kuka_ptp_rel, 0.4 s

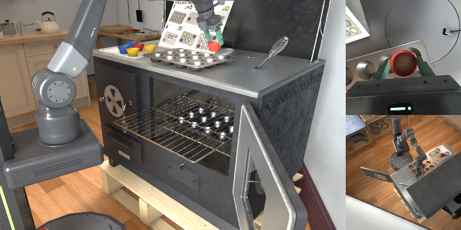R joints -9 41 51 -3 62 6, 766 36 1101, 43 3 -90, 6 -100 0, 66. Torso joints 431. Base. Camera -34 -954 1294, 46 79 -40, 86 -51 0

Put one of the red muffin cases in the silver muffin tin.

PTP_REL {A1 1.65, A2 1.50, A3 -2.48, A4 -0.39, A5 0.98, A6 0.38}
GRIP(57.9)
